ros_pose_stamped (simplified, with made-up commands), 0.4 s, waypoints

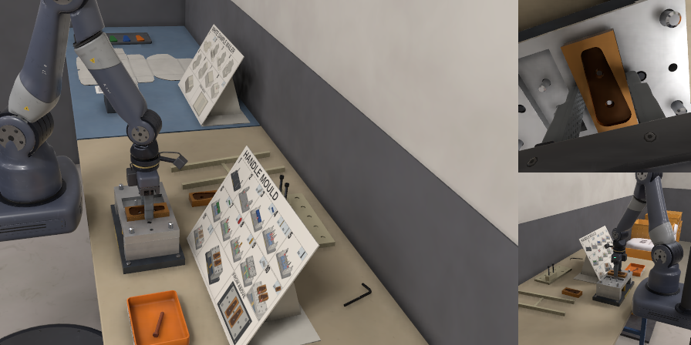R 327 -115 109, 0 0 -100, 0 -100 0, 46. Base. Camera 159 -1294 899, 32 81 -49, 94 -32 7
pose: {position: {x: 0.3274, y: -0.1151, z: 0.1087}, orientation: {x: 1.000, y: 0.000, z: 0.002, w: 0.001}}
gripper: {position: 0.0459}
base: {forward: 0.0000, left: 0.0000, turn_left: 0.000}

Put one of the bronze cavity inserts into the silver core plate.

pose: {position: {x: 0.3265, y: -0.1150, z: 0.1064}, orientation: {x: 1.000, y: -0.001, z: 0.001, w: 0.002}}
gripper: {position: 0.0359}
base: {forward: 0.0001, left: 0.0001, turn_left: 0.000}
